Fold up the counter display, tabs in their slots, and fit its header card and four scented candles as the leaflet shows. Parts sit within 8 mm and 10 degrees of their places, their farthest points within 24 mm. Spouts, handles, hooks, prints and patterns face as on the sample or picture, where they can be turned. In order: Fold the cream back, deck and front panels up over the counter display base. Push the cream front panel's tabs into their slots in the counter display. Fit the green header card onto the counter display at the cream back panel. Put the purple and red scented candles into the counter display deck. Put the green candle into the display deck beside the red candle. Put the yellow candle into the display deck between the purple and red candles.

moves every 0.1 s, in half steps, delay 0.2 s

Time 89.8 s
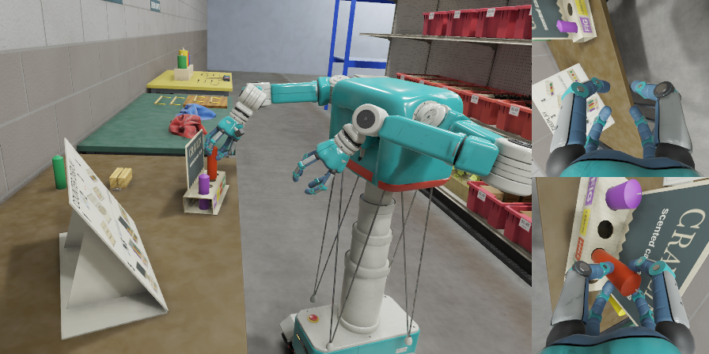C520 R463593553446583483422459547029t500479622i523500622m500522623r480500622e496556634 L527581477439577519572545552044t500529623i528500623m500472623r471500623e620552429

R503510499t499512494i481503491m494477488r524503485
Rt499512494i481503491m494477488r524503485
Rt499512494i481503492m494477488r524503486
Rt499512494i481503492m494477488r524503486
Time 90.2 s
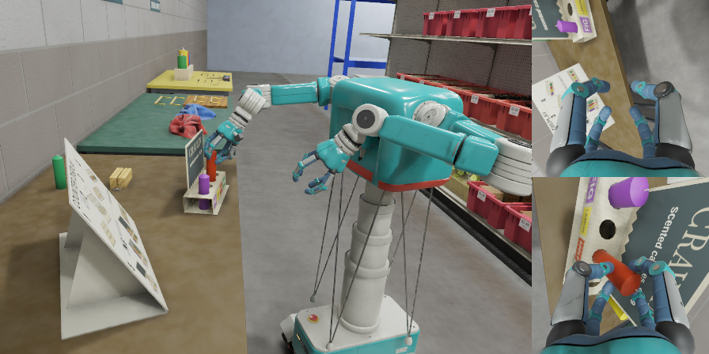C520 R462596553446582483422459547029t500479622i523500622m500522623r480500622e496558634 L527581477439577519572545552044t500529623i528500623m500472623r471500623e620552429

Rt499512494i481503492m494477488r524503486
R502508501t499512494i481503492m494477488r524503486
R502532501t499512494i481503491m494477488r524503485
R502548501t499512494i481503491m494477488r524503485
R500546500t499512494i481503491m494477488r524503485e503520499
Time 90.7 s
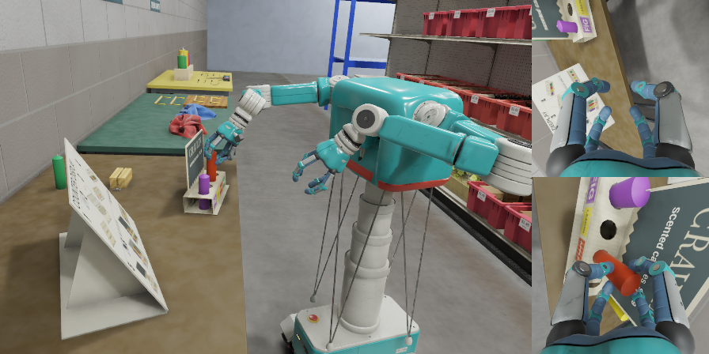C520 R463597553446582483422459547029t500479622i523500622m500522623r480500622e496558634 L527581477439577519572545552044t500529623i528500623m500472623r471500623e620552429

R502530501t499512494i481503492m494477488r524503486
R502510501t499512494i481503492m494477488r524503486
Rt499512494i481503492m494477488r524503486
Rt499512494i481503492m494477488r524503486
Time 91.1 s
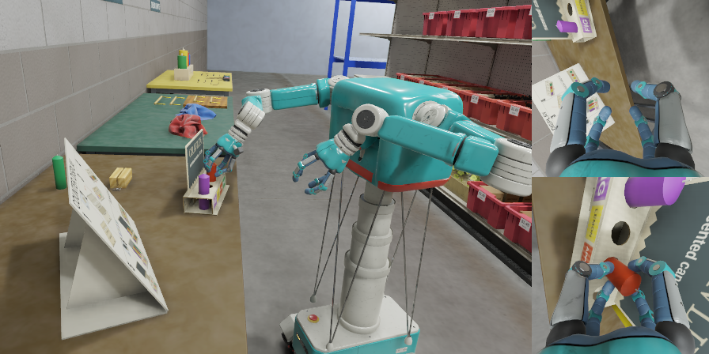C520 R463607553446582483422459547029t500479622i523500622m500522623r480500622e497563634 L527581477439577519572545552044t500529623i528500623m500472623r471500623e620552429

Rt499512495i481503492m494477489r524503486
Rt500506497i490502496m497488495r513502494
Rt500500499i499500500m500499500r501500500
Rt500498500i501500500m500501500r498500500
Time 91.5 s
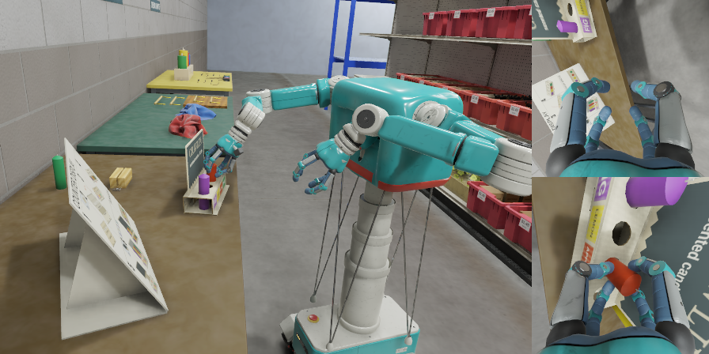C520 R463607553446582483422459547029t500479622i523500622m500522623r480500622e497563634 L527581477439577519572545552044t500529623i528500623m500472623r471500623e620552429

Rt500497500i502500500m500502500r497500500
Rt500496501i503500500m500503500r497500500
Rt500497500i503500500r497500500
Ri503500500m500502500
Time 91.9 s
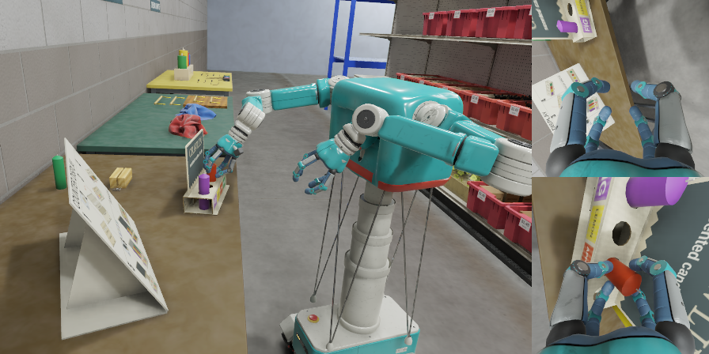C520 R463607553446582483422459547034t500477622i526500623m500524623r478500622e497563634 L527581477439577519572545552044t500529623i528500623m500472623r471500623e620552429

Rt500498500i501500500m500502500r497500500
Rt500498500r496500500
Rt500498501m500502500
Rr497500501
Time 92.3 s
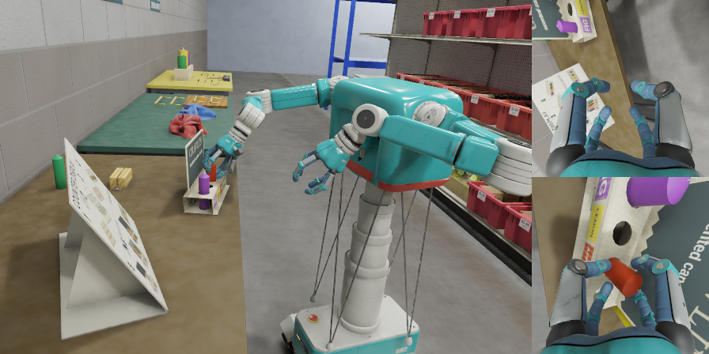C520 R463607553446582483422459547039t500474622i528500623m500527623r475500622e497563635 L527581477439577519572545552044t500529623i528500623m500472623r471500623e620552429

hold
R502482501t500499500
R504460500
R512442500
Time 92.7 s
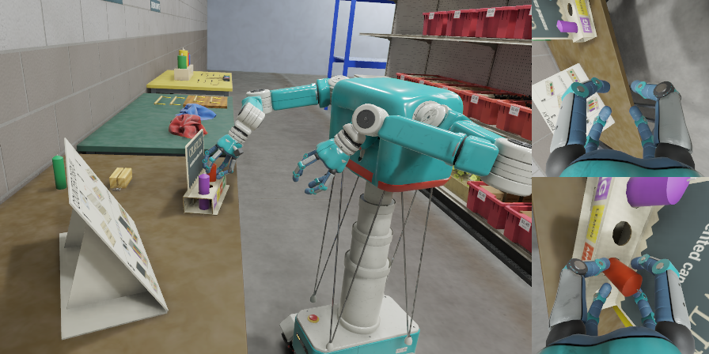C520 R463607553446582483422459547043t500472623i528500623m500528623r471500623e497563634 L527581477439577519572545552044t500529623i528500623m500472623r471500623e620552429

R524436498
R533442508
R534448525
R530458551502502501500e497478545
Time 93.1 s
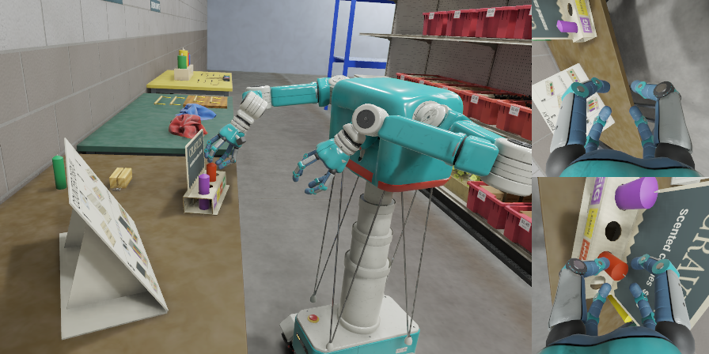C520 R465597553446582483422459547044t500471623i528500623m500529623r471500623e496558634 L527581477439577519572545552044t500529623i528500623m500472623r471500623e620552429

R523470574501504503500e500482567
R514480590499504502500e504490586
R500488598499504502500e511494595
R479492594499504502500e517494596
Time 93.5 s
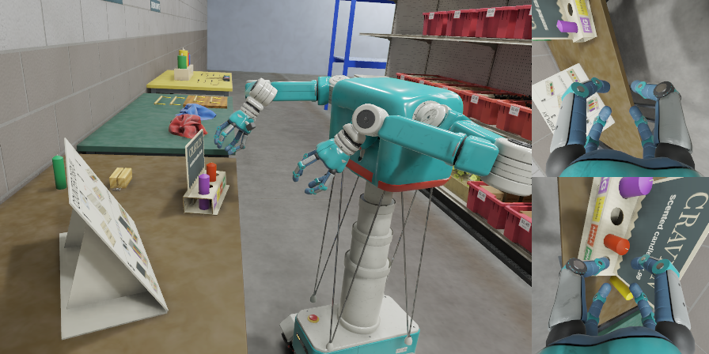C520 R471588563445582484423458548044t500471623i528500623m500529623r471500623e496554643 L527581477439577519572545552044t500529623i528500623m500472623r471500623e620552429

R455496587499504502500e522494585
R438498577499504502500e523496572
R428500571499504502500e522496557
R422502565500506504500
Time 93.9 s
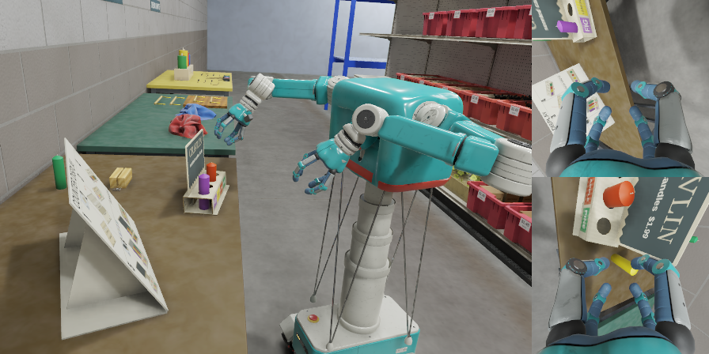C520 R467586583443581484425457551044t500471623i528500623m500529623r471500623e499552664 L527581477439577519572545552044t500529623i528500623m500472623r471500623e620552429

R418502560500506504500
R415504557498506503500
R416506555498506503500
R415504552500504504500
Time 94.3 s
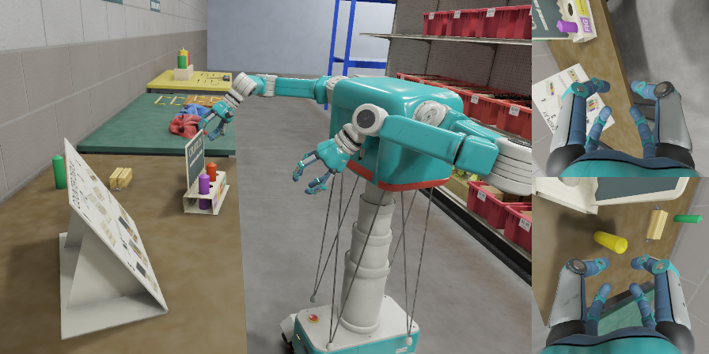C520 R449587598441579486428456554044t500471623i528500623m500529623r471500623e504552674 L527581477439577519572545552044t500529623i528500623m500472623r471500623e620552429

R416504548500504504500
R423504543498504503500
R435504536498504503500e494500490
R449502528
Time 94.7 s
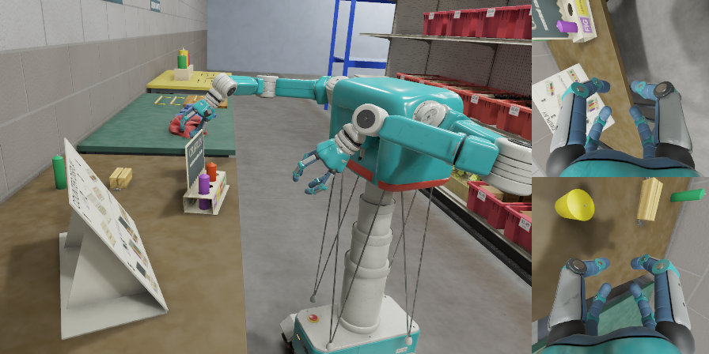C520 R430589609439578487431455557044t500471623i528500623m500529623r471500623e504553675 L527581477439577519572545552044t500529623i528500623m500472623r471500623e620552429

R460500520499502502500
R476498513
hold
R500496500
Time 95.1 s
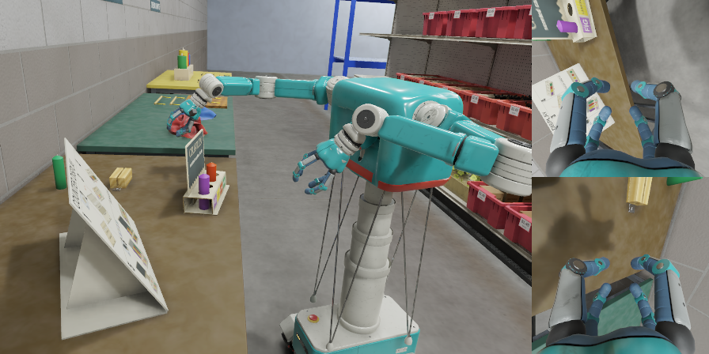C520 R418590616437577488433455559044t500471623i528500623m500529623r471500623e503554673 L527581477439577519572545552044t500529623i528500623m500472623r471500623e620552429

hold
hold
hold
hold
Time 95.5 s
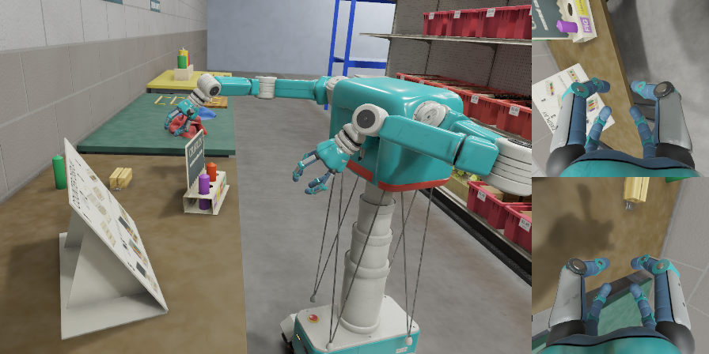C520 R417590616437577488433455559044t500471623i528500623m500529623r471500623e503554672 L527581477439577519572545552044t500529623i528500623m500472623r471500623e620552429

B506500502
B518500506
B529500512
B539500516
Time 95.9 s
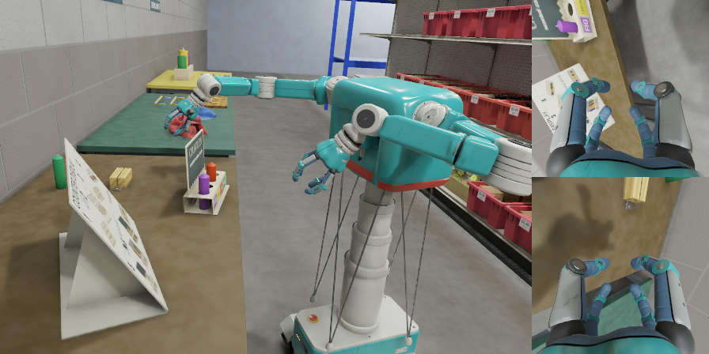C520 R416590616437577488433454559044t500471623i528500623m500529623r471500623e502554672 L526581476438577519572545552044t500529623i528500623m500472623r471500623e619552429

B549501520
B556502522
B562503521
L499500497 B564503519
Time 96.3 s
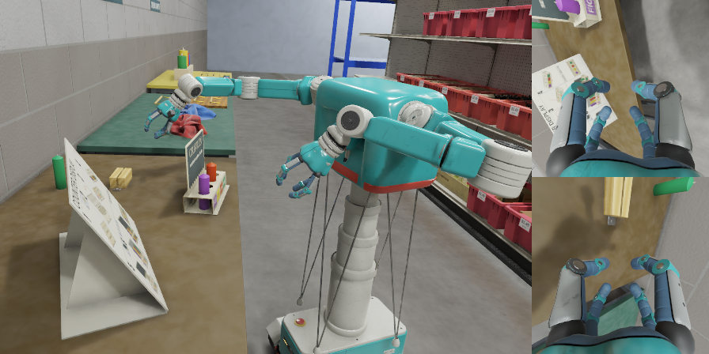C520 R398590602438577485431455556044t500471623i528500623m500529623r471500623e482554662 L515581468438577516570545555044t500529623i528500623m500472623r471500623e610552424

L498498499 B564503517
B560503514
B556504511
B548505506
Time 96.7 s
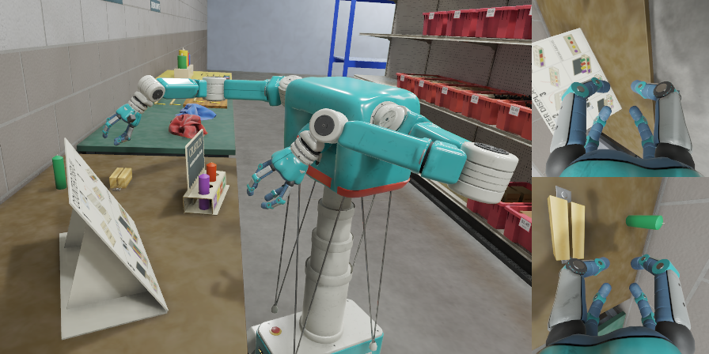C520 R370591576439577480426455550044t500471623i528500623m500529623r471500623e449554643 L497582451437577511565545561044t500529623i528500623m500472623r471500623e597552416

B538505498
B527505489
B515506484
L505496503
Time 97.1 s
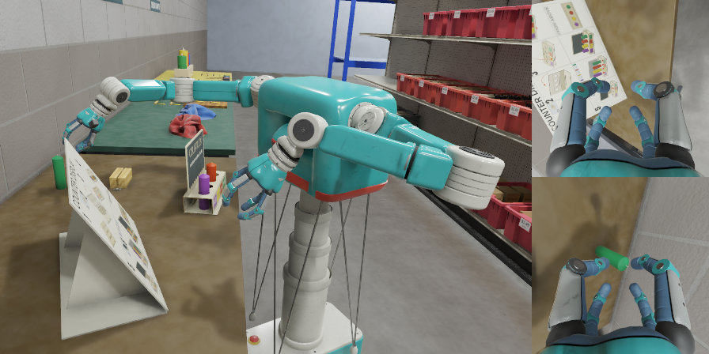C520 R351591552441577476422455544044t500471623i528500623m500529623r471500623e424554625 L486582438436577506561545566044t500529623i528500623m500472623r471500623e588552410

hold
hold
hold
hold
